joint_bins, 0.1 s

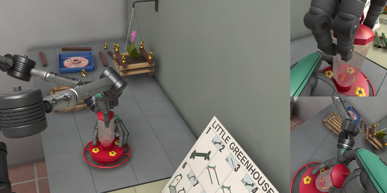R joints 128 51 -126 101 -43 52 120, 483 -139 157, 2 -2 -100, 5 100 -2, 47, tips 14 17 124, 25 77 125, 7 81 125, -10 43 56, -22 42 51. L joints 55 21 -63 88 70 -41 27, 494 -132 45, -30 -59 -75, -85 52 -8, 77, tips 25 -2 125, 24 -93 125, 11 -94 124, -10 -41 64, -21 -40 58. Torso joints 228. Base. Camera 233 -1128 881, 31 79 -53, 93 -36 2

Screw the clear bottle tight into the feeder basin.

144 127 111 141 107 110 175 87 128 128 128 128 128 128 128 128 128 128 128 128 128 128 128 128 128 128 128 128 128 128 202 128 128 128 128 128 128 128 128 128 128 128 128 128 128 128 128 128 128 128
